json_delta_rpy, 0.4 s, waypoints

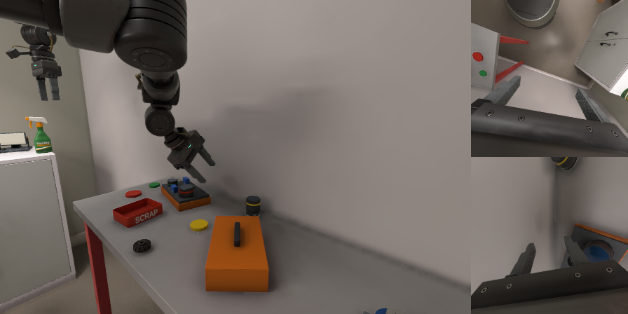R 665 -306 94, 60 -21 -77, -80 -12 -59, 57. L 478 289 316, 0 0 -100, 0 100 0, 110. Base. Camera 169 -759 289, 80 56 -22, 57 -82 1

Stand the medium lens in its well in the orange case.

{"right": {"position": {"x": -2.4, "y": -56.2, "z": -1.4}, "rotation": {"roll": 20.6, "pitch": 6.3, "yaw": -25.3}}, "left": {"position": {"x": 0.2, "y": 0.4, "z": -0.2}}}
